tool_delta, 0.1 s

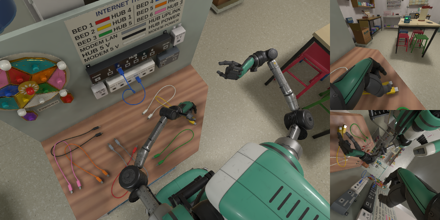R 325 776 546, -96 10 24, -24 7 -97, 17, tips 15 24 124, 15 69 125, 6 43 74, -10 40 66, -22 39 60. L 257 1061 427, 54 82 -19, -40 5 -92, 17, tips 15 -25 124, 15 -69 125, 6 -43 74, -10 -40 66, -21 -39 59. Base. Camera 1099, 9 92 39, 100 -9 0

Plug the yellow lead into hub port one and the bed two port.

Rt500500500i500500500m500500499r500500499l501500499 L513498518500500500499t500500500i500500500m500500500r500500500l500500500
